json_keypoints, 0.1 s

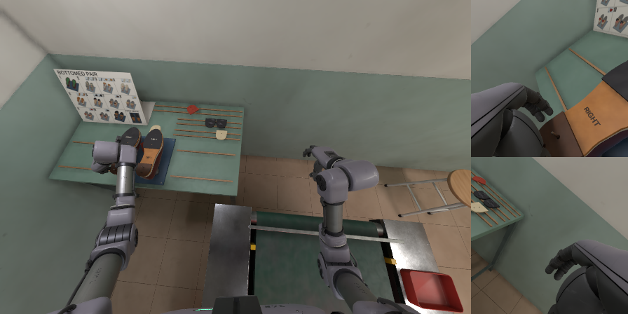R 430 -310 1057, 0 0 -100, 100 0 0, 71, tips 15 4 125, 24 89 125, 5 89 125, -11 40 66, -27 38 59. L 501 566 937, -1 0 -100, -6 -100 0, 78, tips 15 0 124, 25 -93 125, 5 -93 126, -11 -40 65, -27 -38 57. Base. Camera 218 -2 1652, 39 -2 -92, -4 -100 0
{"right": {"points": [429.9, -310.5, 1176.8, 384.7, -310.1, 1056.8, 475.2, -310.2, 1056.8], "thumb": [14.8, 3.9, 124.7], "index": [24.4, 89.5, 125.5], "middle": [5.0, 89.4, 125.1], "ring": [-11.3, 40.2, 65.9], "little": [-27.1, 37.6, 59.2]}, "left": {"points": [502.4, 565.9, 1056.6, 497.8, 517.1, 936.7, 504.1, 614.5, 936.6], "thumb": [14.7, -0.1, 124.3], "index": [24.7, -92.8, 125.3], "middle": [5.0, -92.5, 125.5], "ring": [-11.3, -40.2, 64.8], "little": [-27.3, -38.5, 57.1]}, "base": [0.0, 0.0, 0.000]}

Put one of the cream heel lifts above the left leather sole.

{"right": {"points": [429.9, -310.4, 1176.8, 384.7, -310.0, 1056.8, 475.2, -310.1, 1056.8], "thumb": [14.7, 3.4, 124.7], "index": [24.6, 89.3, 125.5], "middle": [5.0, 89.6, 125.2], "ring": [-11.4, 40.0, 65.8], "little": [-27.1, 37.8, 59.1]}, "left": {"points": [502.4, 565.9, 1075.6, 497.8, 517.5, 955.7, 504.1, 614.1, 955.6], "thumb": [14.7, -1.1, 124.3], "index": [25.1, -93.5, 125.2], "middle": [5.0, -92.6, 125.5], "ring": [-11.5, -39.9, 65.6], "little": [-27.4, -37.9, 59.5]}, "base": [0.1, 0.0, 0.000]}
